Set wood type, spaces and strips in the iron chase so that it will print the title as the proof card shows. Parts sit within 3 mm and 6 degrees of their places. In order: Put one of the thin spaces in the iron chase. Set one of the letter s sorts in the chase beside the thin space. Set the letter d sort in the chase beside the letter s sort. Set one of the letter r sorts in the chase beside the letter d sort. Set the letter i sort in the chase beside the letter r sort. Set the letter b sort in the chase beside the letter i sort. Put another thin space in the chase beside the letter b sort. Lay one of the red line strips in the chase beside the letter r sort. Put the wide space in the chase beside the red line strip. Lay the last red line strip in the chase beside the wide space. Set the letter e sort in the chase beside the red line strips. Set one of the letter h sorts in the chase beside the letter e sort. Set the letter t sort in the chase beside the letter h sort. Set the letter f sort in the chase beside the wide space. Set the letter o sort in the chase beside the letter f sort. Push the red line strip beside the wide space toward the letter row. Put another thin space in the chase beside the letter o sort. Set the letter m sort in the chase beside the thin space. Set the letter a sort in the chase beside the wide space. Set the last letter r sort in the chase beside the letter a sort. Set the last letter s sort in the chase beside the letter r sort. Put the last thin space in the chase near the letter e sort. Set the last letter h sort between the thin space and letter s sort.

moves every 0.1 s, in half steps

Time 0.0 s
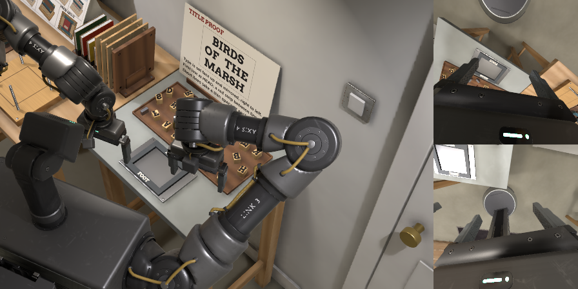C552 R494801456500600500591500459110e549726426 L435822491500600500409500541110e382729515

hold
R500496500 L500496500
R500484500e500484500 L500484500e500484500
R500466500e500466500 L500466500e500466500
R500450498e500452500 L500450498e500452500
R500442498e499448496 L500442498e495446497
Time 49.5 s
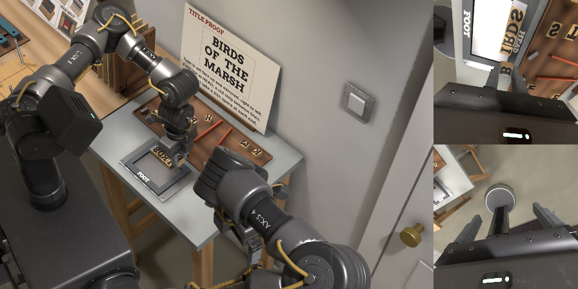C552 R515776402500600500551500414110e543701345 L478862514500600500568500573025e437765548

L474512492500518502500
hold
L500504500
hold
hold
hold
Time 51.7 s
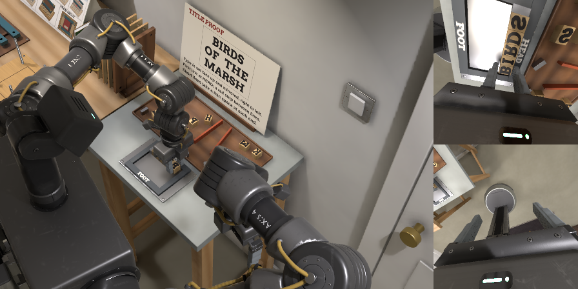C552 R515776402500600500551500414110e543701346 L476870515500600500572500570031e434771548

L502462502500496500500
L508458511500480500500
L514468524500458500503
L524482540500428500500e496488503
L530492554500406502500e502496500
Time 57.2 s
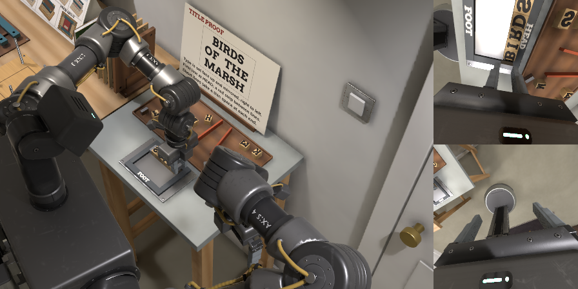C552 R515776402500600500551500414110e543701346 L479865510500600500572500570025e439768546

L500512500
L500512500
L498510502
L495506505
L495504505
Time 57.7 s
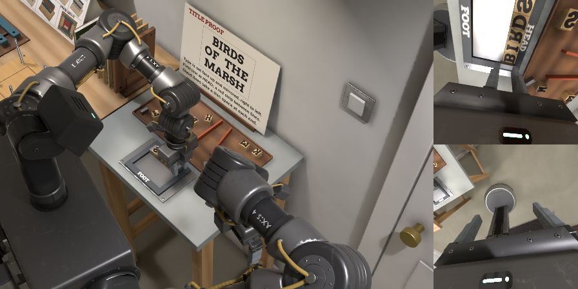C552 R515776402500600500551500414110e543701346 L479867511500600500571500570025e439769546

L496506503
L498508500
L498510500
L500512500
L502512502
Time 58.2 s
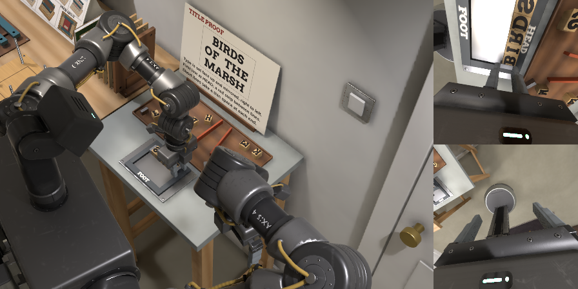C552 R515776402500600500551500414110e543701346 L479869511500600500572500570025e439771546

L505510503
L505506503
hold
hold
L500500500500502500510
L500500500500502500506
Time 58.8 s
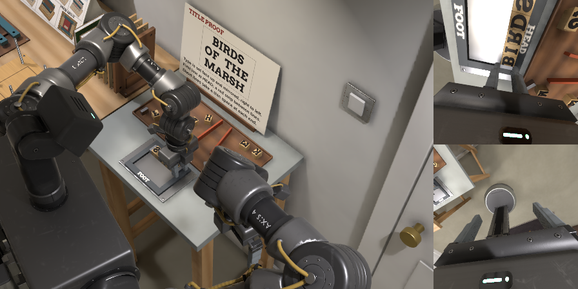C552 R515776402500600500551500414110e543701346 L480870511500600500572500570025e439772546

L500500500500500500500
hold
hold
L500498500
L500494498
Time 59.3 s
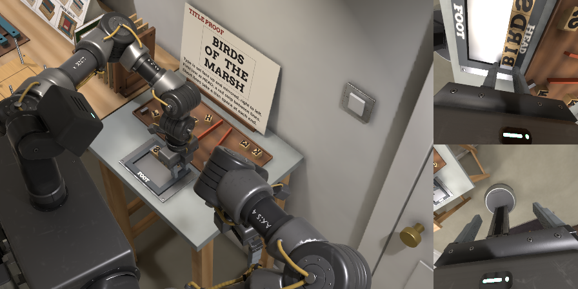C552 R515776402500600500551500414110e543701346 L480870511500600500572500570031e439772546

L500480498
L500464500500502500500
L512458512500516500500
L527464528500536500482
L552478550500564500500e519468494
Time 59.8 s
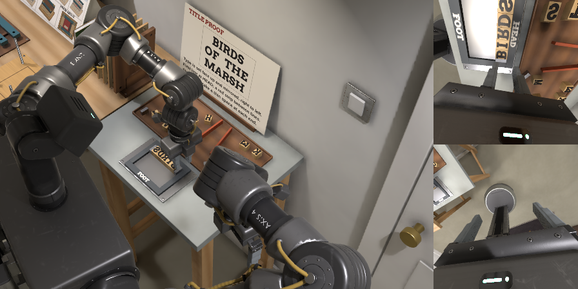C552 R515776402500600500551500414110e543701346 L483862514500600500582500557025e439767546

L572490570500588500500e530472488
L584498580500602500500e541472480
L584500582500606500500
L584500580500606500500
L579502577500602500500
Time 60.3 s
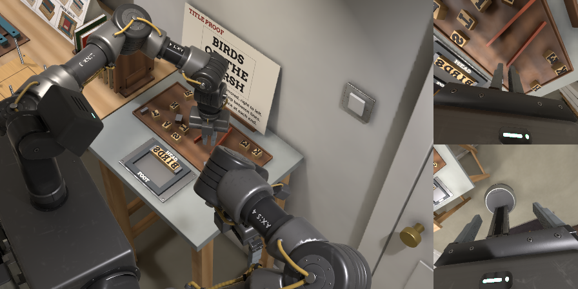C552 R515776402500600500551500414110e543701346 L503862534499600499597501475013e450761541

L562506560502580498500
L537510538502550498500
L515512518502524498500
L505508507
L500504500
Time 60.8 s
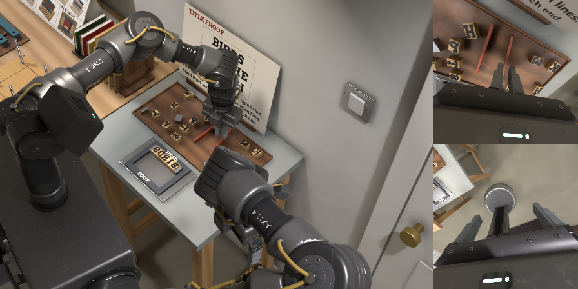C552 R515776402500600500551500414110e543701346 L510864541500600500584500446013e458762536

hold
hold
L500500500
hold
L498504500
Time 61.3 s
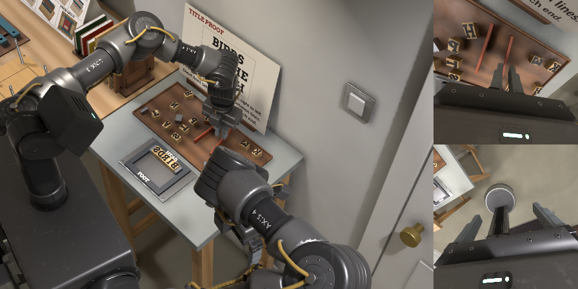C552 R515776402500600500551500414110e543701346 L510864540500600500584500446013e457762536

L498512500
L500522502
L500532502
L500536500
L500528498
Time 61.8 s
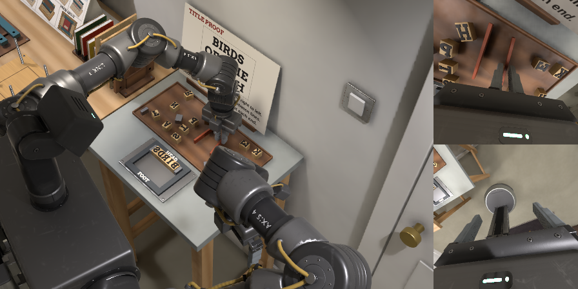C552 R515776402500600500551500414110e543701346 L510871541500600500584500446013e458766535

L500514500
hold
hold
L500498500500500500487
hold
L500500500
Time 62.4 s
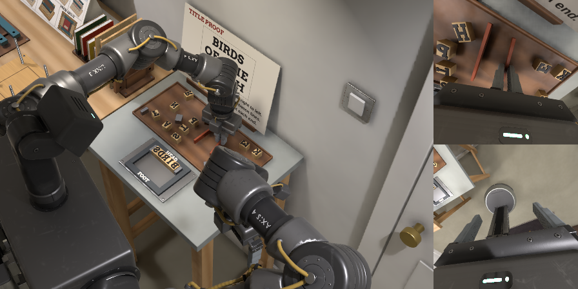C552 R515776402500600500551500414110e543701346 L510871541500600500584500446005e459767534

hold
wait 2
L500498500
L500492500
L500476500
L498460498
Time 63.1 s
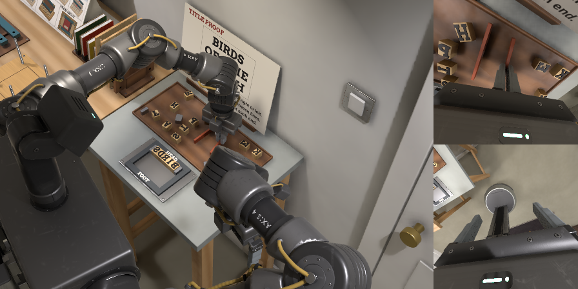C552 R515776402500600500551500414110e543701346 L510871541500600500584500446005e458766535

L491452494500492500500
L477454488500478500500e476464523
L446472471500448502500e451478533
L417486458500420502500e431496545
L397496447498402500500e414512550
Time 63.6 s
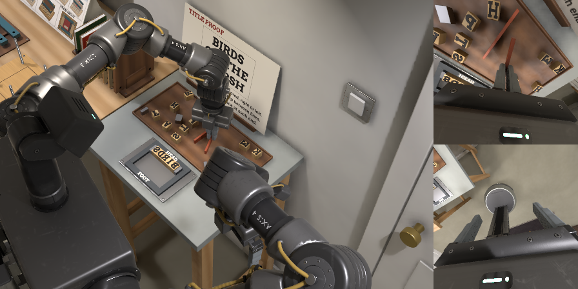C552 R515776402500600500551500414110e543701345 L501861536500600501597501475005e449760542

L390496443498394500500e411514545
L388502441498392500500e419518535
L390502441500390500500e422516530
L394502442500394500500e433516522
L399504445498402502500
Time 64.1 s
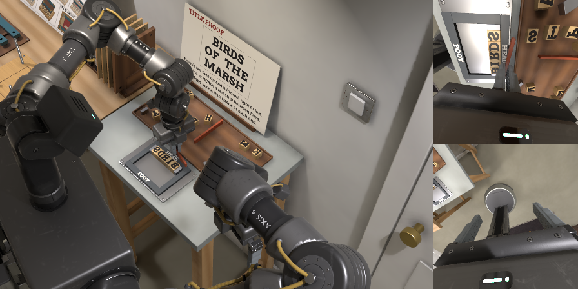C552 R515776402500600500551500414110e543701345 L474861522501600501579499561005e429764551

L425504459498428502500
L453514476498454500500
L480512489
L493508497
L500502500500498502500
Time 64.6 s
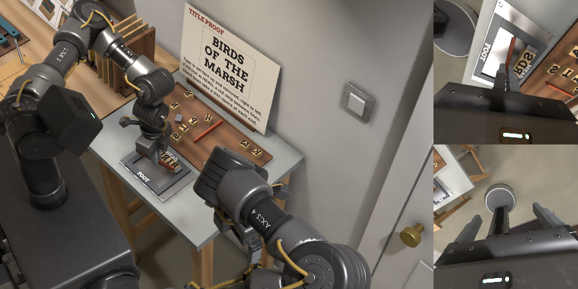C552 R515776402500600500551500414110e543701346 L463863516500600500552500586005e422767552

hold
L500500498500500500500
hold
L500500500
hold
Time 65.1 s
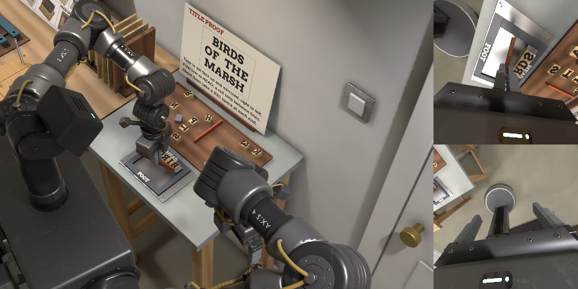C552 R515776402500600500551500414110e543701346 L463863516500600500551500586005e423767552

L502504500
L502514500
L500524500
L500532500
L500530500500508500500
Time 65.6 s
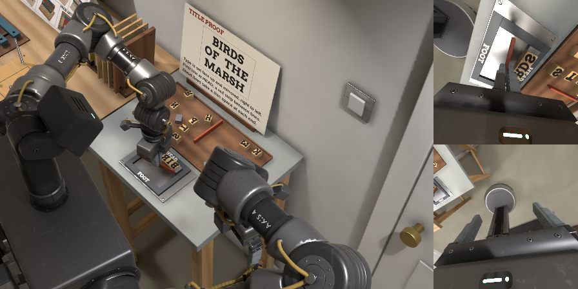C552 R515776402500600500551500414110e543701346 L463867516500600500551500586005e423770552

L500520500500524500500
L500510498500534500500
L500504498500534500500
L500502500500528500500
L500500500500516500500
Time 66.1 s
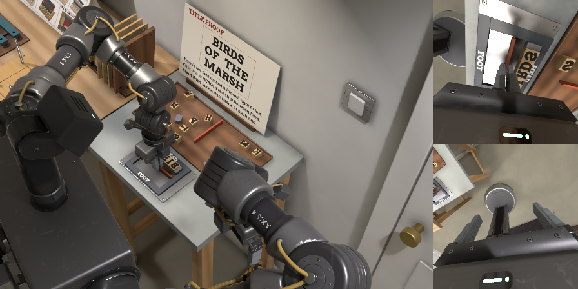C552 R515776402500600500551500414110e543701346 L463870516499600500570500572005e424772551

L500500500500506500510
L500500500500502500508
hold
hold
hold
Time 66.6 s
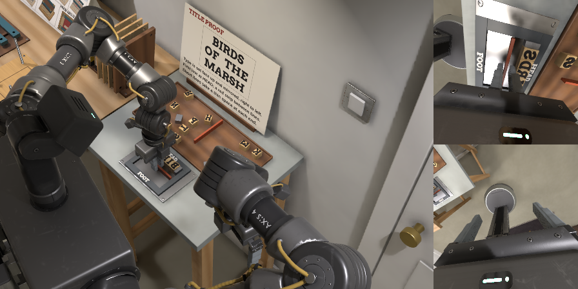C552 R515776402500600500551500414110e543701346 L463871516499600500572500569013e424772551

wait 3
L500496500
L500490500
L500476500e499478504
L501462504500502500500
L506460521500512500500
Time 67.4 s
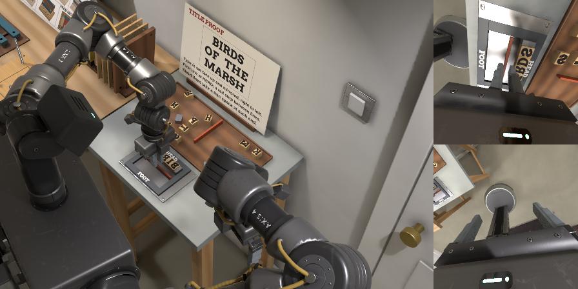C552 R515776402500600500551500414110e543701346 L463865517500600500573500568013e423768552

L515466548500528500514
L525480583500548500500
L532492612500564500500
L538498629500574500500
L538500631500576500500e508478499
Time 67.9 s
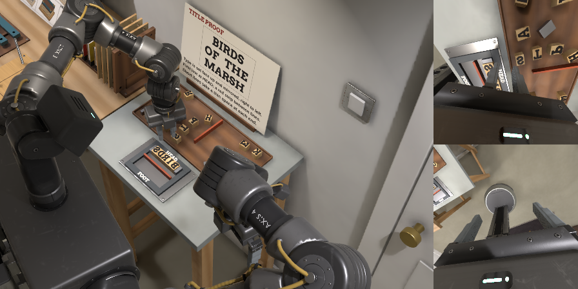C552 R515776402500600500551500414110e543701346 L470862540499600499596501528027e419763553

L537500627500576500500
L535502618502572500500
L528506586502554498500
L518512556502532498500
L507512525502514500500
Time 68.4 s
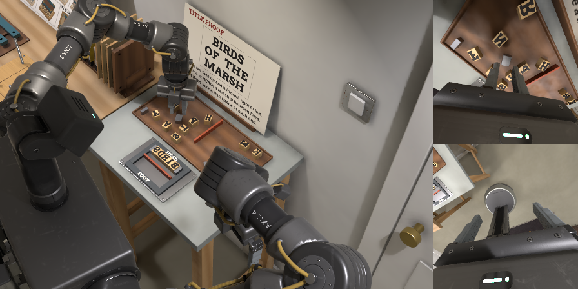C552 R515776402500600500551500414110e543701345 L477863563500600499598500483027e426761552

L501508508
hold
hold
hold
hold
L500508500500502500500
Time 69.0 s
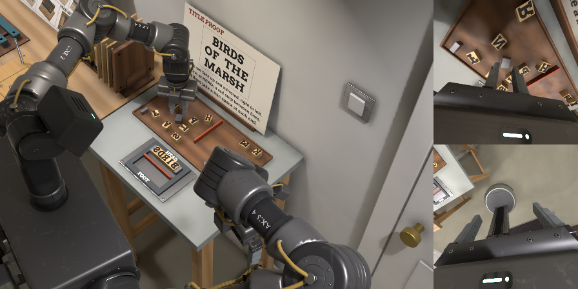C552 R515776402500600500551500414110e543701345 L477864563500600500598500482027e427762552

L500518500
L500532498500502500500
L500538500
L500530500
L500516500
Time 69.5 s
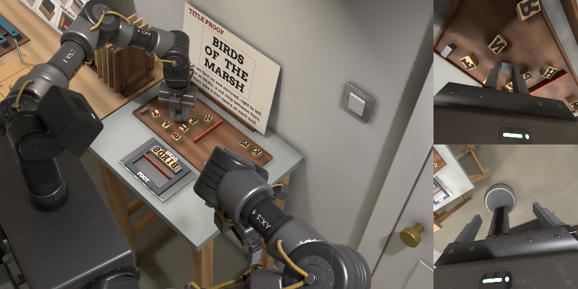C552 R515776402500600500551500414110e543701345 L477871563500600500598500481027e428766551

L500506500
hold
hold
L500500500500500500473
L500500500
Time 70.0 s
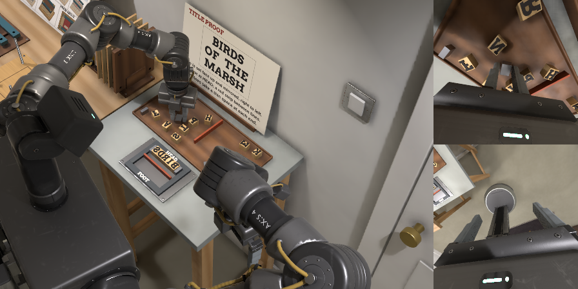C552 R515776402500600500551500414110e543701345 L477872563500600500598500481027e429766551

hold
hold
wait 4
L500496500
L500490500
L500476500
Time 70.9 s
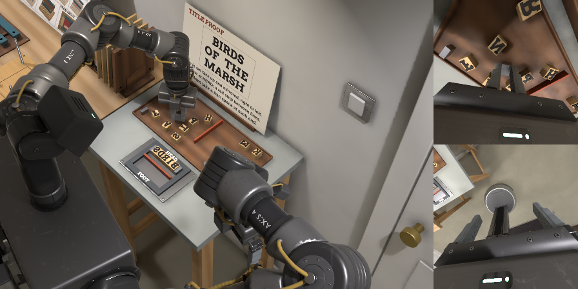C552 R515776402500600500551500414110e543701345 L477871563500600500598500481019e428766551

L500462498
L496454489500504500500
L493456475498508500500
L483470440498520500500
L475484409500530500500e477480508
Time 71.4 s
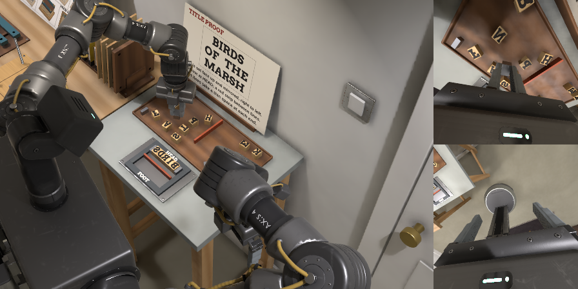C552 R515776402500600500551500414110e543701345 L476862558500600500597500475019e424760552

L467496386500538500500
L466498378500540500500
L463500373498542500500
L465500372498542500500
L466502378498540500500
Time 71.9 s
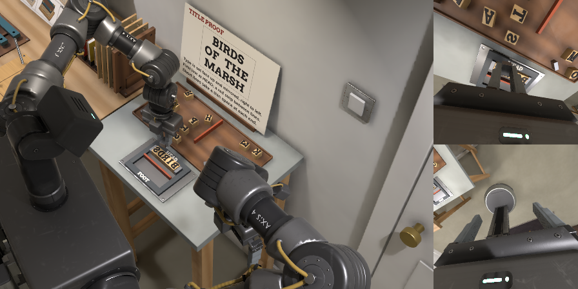C552 R515776402500600500551500414110e543701345 L467861528501600500583500444019e422759553

L468504388498536502500e543504490
L477508419498526502500e541508489
L487510452500516500500
L494510479500508500500
L497508494
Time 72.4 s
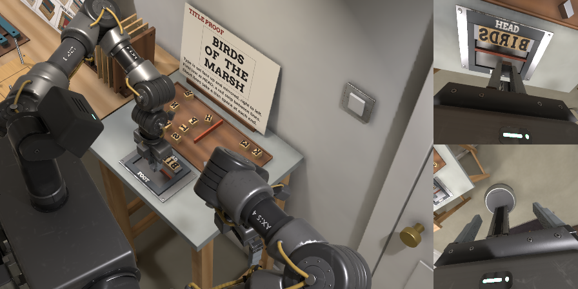C552 R515776402500600500551500414110e543701345 L462863510500600500570500428019e429762551

L500504500
hold
hold
hold
hold
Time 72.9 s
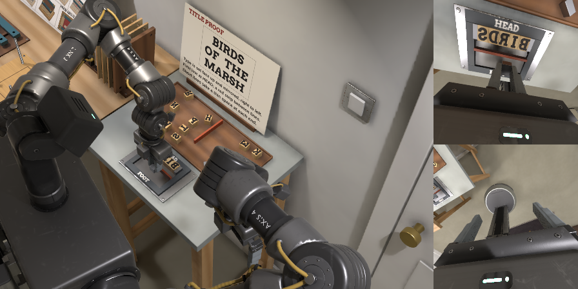C552 R515776402500600500551500414110e543701345 L462863510500600500569500428019e430762551

L500510500
L500520500
L500530500
L500532500
L500526502
